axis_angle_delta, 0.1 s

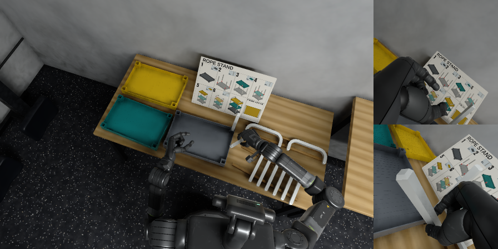R 552 -91 148, 15 23 -96, 81 53 25, 4, tips 15 33 125, 16 59 126, 7 45 63, -10 43 56, -22 42 51. L 473 168 319, 53 -82 -22, -85 -51 -13, 13, tips 15 -27 124, 15 -66 126, 6 -44 75, -10 -40 66, -22 -39 60. Base. Camera 41 135 1437, 41 4 -91, 10 -100 0

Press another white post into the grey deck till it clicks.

right position: 0.0 0.3 0.1; rotation: -0.97 -0.18 0.14 0.1; gripper: 0.0; thumb: 0.1 1.2 -0.4; index: 0.2 -1.1 -0.4; middle: 0.0 0.0 0.0; ring: 0.0 0.0 0.0; little: 0.0 0.0 0.0
left position: 0.0 0.3 -0.1; rotation: -0.98 -0.20 -0.10 0.2; gripper: 1.3; thumb: 0.0 0.0 0.0; index: -0.1 0.0 -0.1; middle: 0.0 0.0 0.0; ring: 0.0 0.0 0.0; little: 0.0 0.0 0.1
base: 0.0 3.6 -1.3
